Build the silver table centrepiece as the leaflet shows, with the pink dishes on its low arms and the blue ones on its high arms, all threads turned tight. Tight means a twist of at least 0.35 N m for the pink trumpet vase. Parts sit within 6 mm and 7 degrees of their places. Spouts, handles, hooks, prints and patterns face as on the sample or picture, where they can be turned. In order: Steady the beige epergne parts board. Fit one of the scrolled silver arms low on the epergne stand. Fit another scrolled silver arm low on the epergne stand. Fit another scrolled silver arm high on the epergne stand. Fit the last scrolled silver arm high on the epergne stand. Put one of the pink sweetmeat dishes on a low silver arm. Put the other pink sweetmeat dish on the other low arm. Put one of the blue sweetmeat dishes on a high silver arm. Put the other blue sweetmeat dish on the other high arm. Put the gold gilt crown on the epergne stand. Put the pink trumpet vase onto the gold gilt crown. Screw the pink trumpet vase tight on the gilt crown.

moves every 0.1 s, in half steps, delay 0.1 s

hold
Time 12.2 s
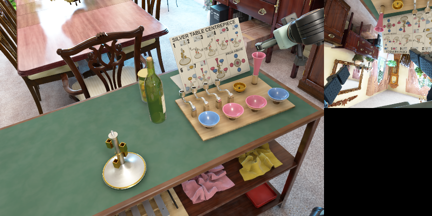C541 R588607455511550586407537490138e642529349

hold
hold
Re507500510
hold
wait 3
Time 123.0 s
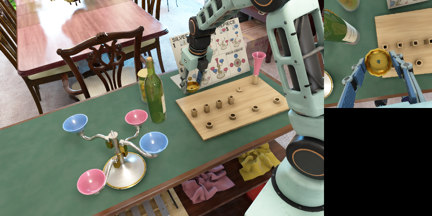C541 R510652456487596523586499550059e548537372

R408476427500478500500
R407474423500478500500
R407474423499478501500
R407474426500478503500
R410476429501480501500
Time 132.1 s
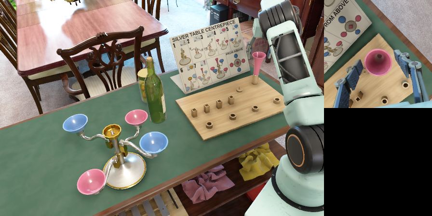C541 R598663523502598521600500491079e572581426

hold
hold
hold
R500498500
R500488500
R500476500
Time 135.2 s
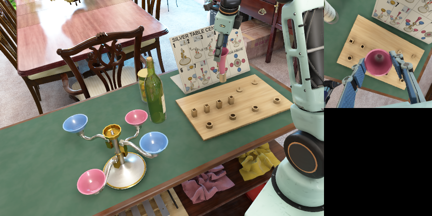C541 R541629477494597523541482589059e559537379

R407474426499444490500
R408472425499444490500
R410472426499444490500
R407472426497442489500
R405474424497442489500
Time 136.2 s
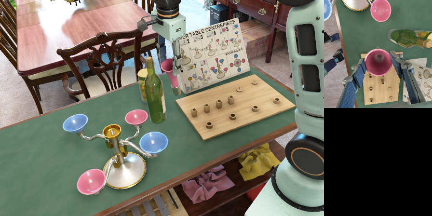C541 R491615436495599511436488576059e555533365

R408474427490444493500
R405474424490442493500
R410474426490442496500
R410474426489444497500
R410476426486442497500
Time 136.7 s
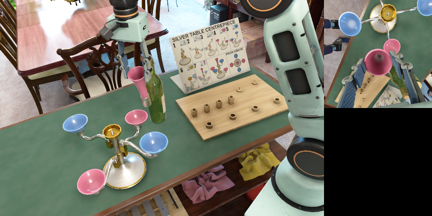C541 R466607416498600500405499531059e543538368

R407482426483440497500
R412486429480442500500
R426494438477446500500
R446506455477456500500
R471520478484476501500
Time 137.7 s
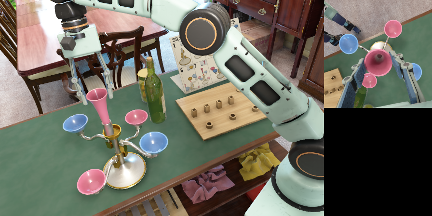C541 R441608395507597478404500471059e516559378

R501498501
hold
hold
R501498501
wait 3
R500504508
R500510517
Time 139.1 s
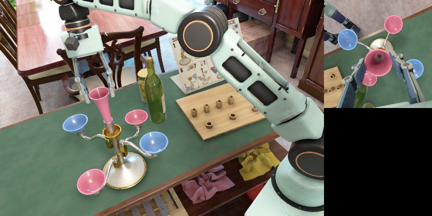C541 R441611400507597478404500471059e515561380

R501510499
R501514499
R500520500501500499500
R499522501
hold
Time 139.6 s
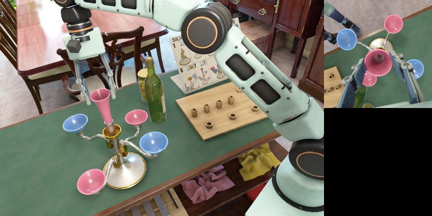C541 R442612400505598479404499471059e516559379

hold
R499506501
R499494501
R499490501
hold
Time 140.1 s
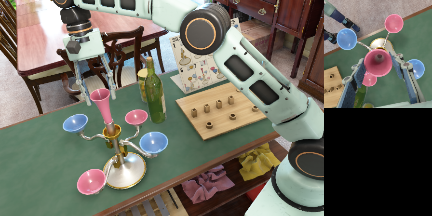C541 R441612400507597479404500471059e516560380

R501500501
R501504501
R500506500
R499508499
R500510500
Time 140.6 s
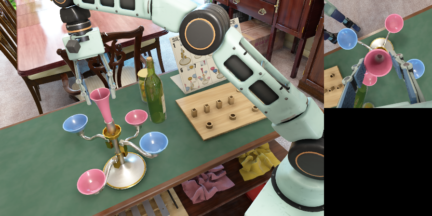C541 R441612400507598479404500471059e516560380

R500510500
R500506500
hold
hold
hold
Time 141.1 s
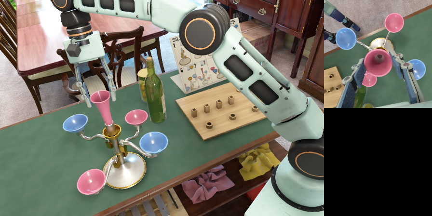C541 R441614400507597479404500471059e516560380

R503500500500522500500
R503502500500546500500
R503502500499574501500
R503504500499598501500
R504504499500608500500
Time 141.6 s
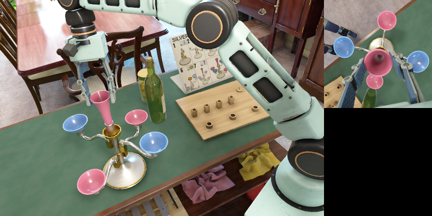C541 R441614400500597478400500503059e521555378

R504504499499610499500
R506504500499610499500
R507502499499612499500
R506502497499608499500e527470447
R507502496497608497500
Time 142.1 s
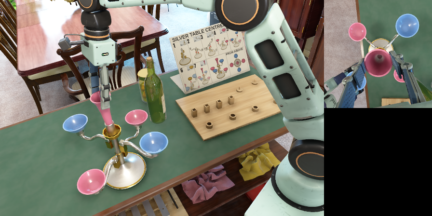C541 R441615400480597489452500588059e533542368

R507502496496610498500
R507502496496612498500
R506502494496610498500
R506502494494610500500
R504502493496610501500
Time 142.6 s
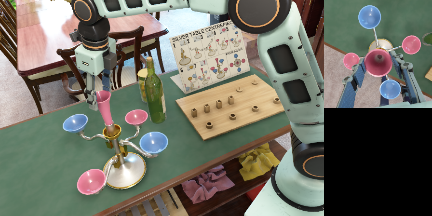C541 R441615400480597511549500587059e535539356

R504502493496610501500
R503502494496610501500
R503502494497612503500
R502502493499608501500
R502502493499610501500
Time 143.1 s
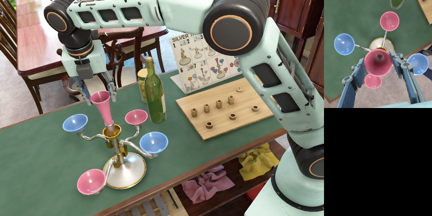C541 R441615400499598521600500503059e523545351

R500502494499612501500
R502502493500610500500
R500502494500608500500
R500502494500606500500
R500502494500584500500
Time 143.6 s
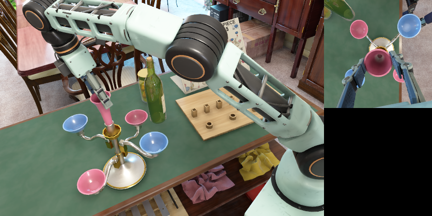C541 R441615400518598511553500415059e507559355

R500502494500562500500
R500502494500532500500
hold
hold
R500502494500500500514
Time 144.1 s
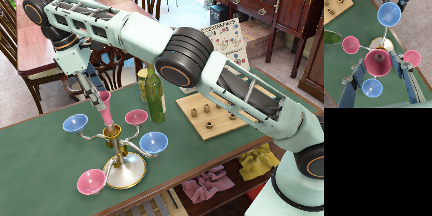C541 R441615400521598502509500400059e503565360

R500500494500496500500
R499500496501478501500
R500498500500456503500
R501496501497428506500e528458465
R500496500497406508500
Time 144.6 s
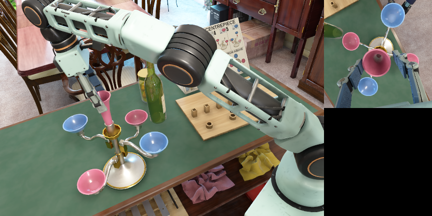C541 R441615400520598505525500403073e505562358

R501498499497398508500
R501498499494394506500
R500498503494394503500
R500498503494396503500
R500498500492394500500
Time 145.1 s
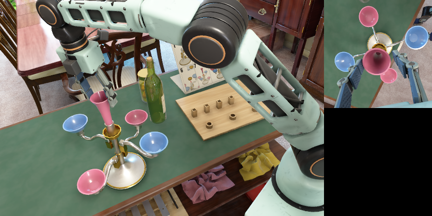C541 R441615400504599512593500465073e517549353

R501498501490392498500
R500500503492394497500
R499498501493396496500
R497498500494394494500
R497500500496394493500
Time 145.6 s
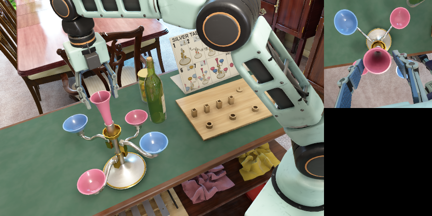C541 R441614400497600504580500559073e523546359

R499500499497396494500
R500500500499394496500
R501500499499394499500
R500502500500394500500
R500500500500396500500
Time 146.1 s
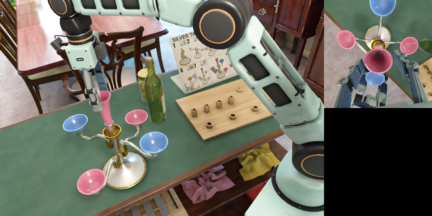C541 R441614400500600499493501600073e522548365

R500500497501394499500
R501500499501392499500
R501500499500392500500
R500500500500394500500
R500502500500394500500
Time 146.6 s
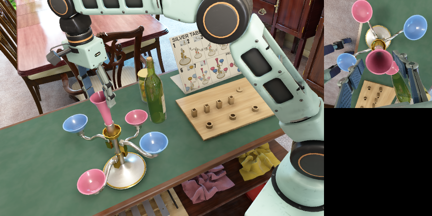C541 R441614399500600500412500548073e523548369

R501502499500394500500
R501500499500394500500
R501498501501396499500
R501500501501398499500
R500500500500418500500e504500504
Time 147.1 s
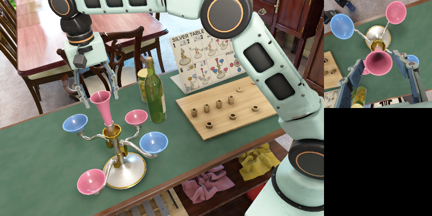C541 R441614399501600500412501452073e525549373

R501500501500440500482
R501500499500468500500
hold
hold
R499500499
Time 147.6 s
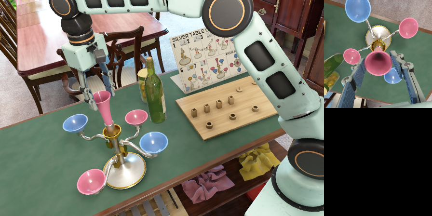C541 R442614400500600500443501417061e526549374

hold
hold
hold
R499500499499522501500
R499500499499548501500
R499502499499574501500
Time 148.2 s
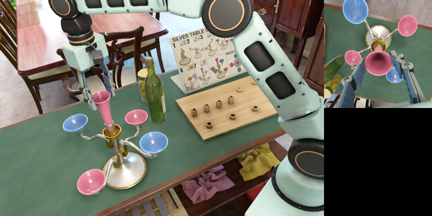C541 R442614399501600500434501425060e526549374

R497502500499596501500
R497502500499606501500
R499502501500608503500
R500502503500610503500
R501502501500610503500
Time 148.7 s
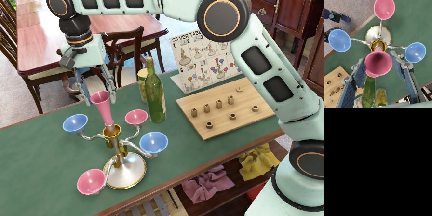C541 R441614399501600500400501508060e524549371

R503502503500608503500
R503502503501610501500
R504502502501610501500
R507502502501610501500
R507502502500610500500
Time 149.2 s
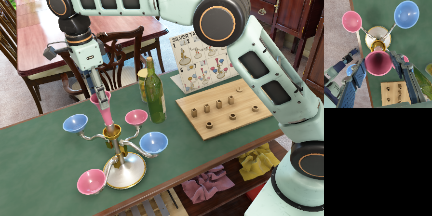C541 R440614400500600499455501589060e522549367

R507502502500608500500
R507502499500610500500
R509502497499610499500
R509502497499608499500
R507502496499606499500
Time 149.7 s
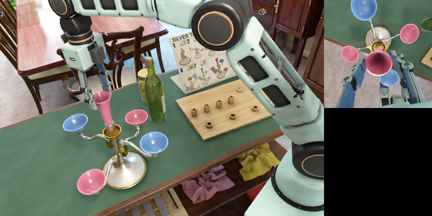C541 R440614401499600500553500585060e521548363

R507502496497608500500e492502480
R506502494497610500500
R506502494499608501500
R504502493499610501500
R506502492499608501500
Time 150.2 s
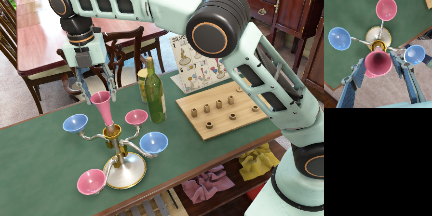C541 R441614401500600501600500498060e519549359

R503502492499606501500
R503502492499608501500
R502502490500610503500
R500502492501606501500
R500502492501602501500
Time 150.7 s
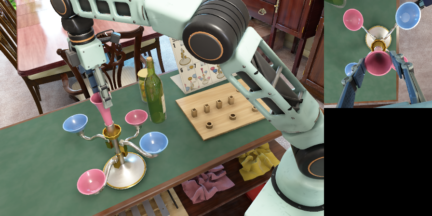C541 R442614401500600500550500413060e517550355

R499502493501582501500
R499502493501560501500
R499502496500532500500
hold
hold
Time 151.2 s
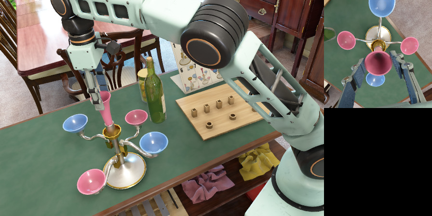C541 R442615400500600500495500400060e516550353

R499500496500498500512
R499498496500496500500
R499498499501476499500
R500500503501452499500
R500500503500422500500
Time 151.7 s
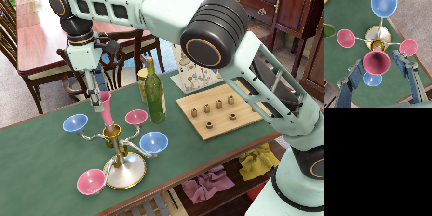C541 R442614399501600500507500400072e516550353

R501500501500400500500
R501500501500388500500
R499500501500386500500
R499500501500388500500
R499500501500386500500
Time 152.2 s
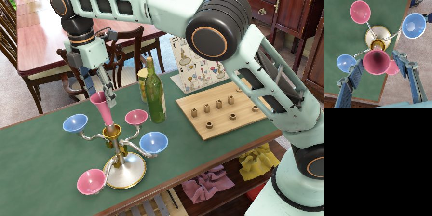C541 R442614400500600500586500449072e518549357

R499500501501386499500e503500509
R497500500501388499500
R497500497500386500500
R500500500500386500500
R500500500500388500500
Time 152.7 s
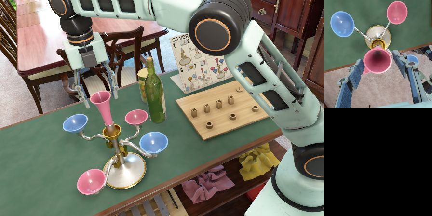C541 R441614400500600500586500550072e520549360

R499502499501386499500
R500500500501388499500
R500500500500388500500
R499500499500386500500
R499500499501386499500
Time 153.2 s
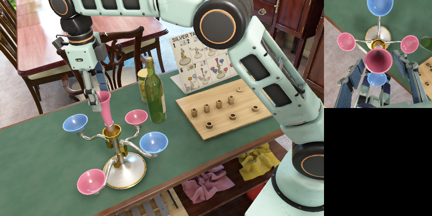C541 R441614400500600500498500600072e522548365

R501500499501388499500
R501502499500388500500
R501500499500386500500
R500500500501388499500
R501500499501386499500
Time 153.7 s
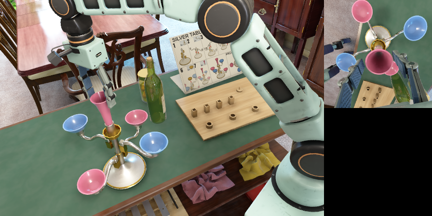C541 R441614399500600500411500546072e524548369

R501500499500388500500
R503500500500386500500
R501500501501390499500
R500502500501412499500
R500500500500438500483
